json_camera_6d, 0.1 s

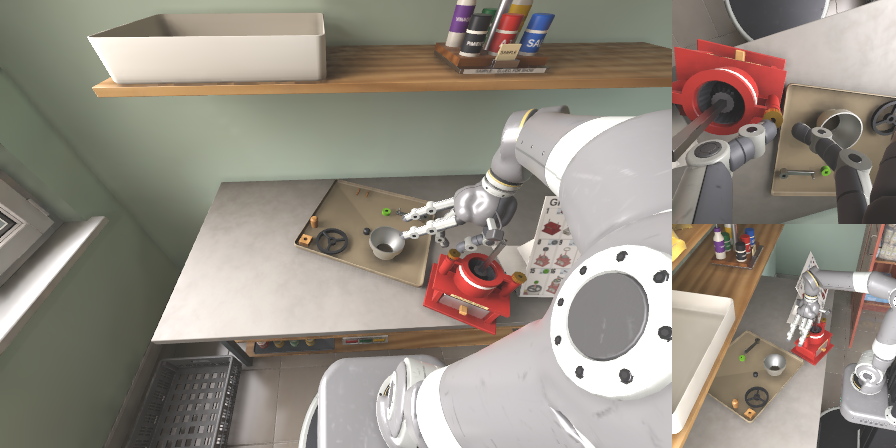R 291 47 591, -9 66 74, -95 -27 12, 17, tips 0 -21 176, 30 124 157, 0 19 178, -30 124 157. Base. Camera 1504, 0 -68 -73
{"arm": {"position": [0.291, 0.047, 0.591], "rotation": [-0.282, 0.699, -0.657, -0.955, -0.271, 0.121], "gripper": 0.017, "thumb": [0.000, -0.021, 0.176], "index": [0.030, 0.124, 0.157], "middle": [0.000, 0.019, 0.178], "ring": [-0.030, 0.124, 0.157]}, "base": [0.000, 0.000, 0.000]}

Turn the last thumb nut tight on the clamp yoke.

{"arm": {"position": [0.293, 0.048, 0.590], "rotation": [-0.138, 0.730, -0.669, -0.987, -0.155, 0.034], "gripper": 0.017, "thumb": [0.000, -0.021, 0.176], "index": [0.030, 0.125, 0.157], "middle": [0.000, 0.020, 0.178], "ring": [-0.030, 0.124, 0.157]}, "base": [0.000, 0.000, 0.000]}
